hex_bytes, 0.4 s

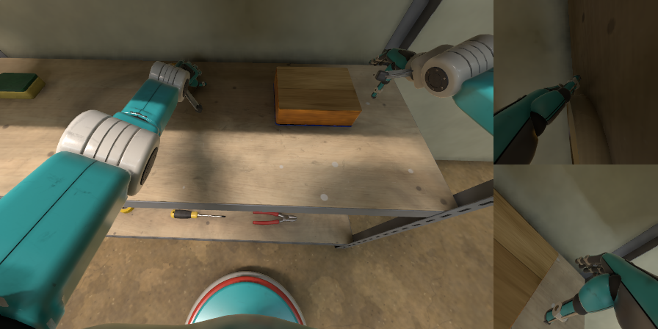R 269 272 365, -9 94 33, 9 -32 94, 63, tips 10 -8 81, 14 69 82, 3 70 83, -8 70 80, -19 69 68. L -161 352 446, -43 80 43, -49 19 -85, 12, tips 45 -58 57, 20 -77 77, 4 -83 81, -13 -77 78, -28 -65 67. Head 2 60. Camera 365, 0 87 50, 100 0 0

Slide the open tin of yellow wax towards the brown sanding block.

8018008008008008000008008008008008008008008008008008008008008008005CC9B29136CE7F471BCFD800800800800800800800800800800800800800800800800800
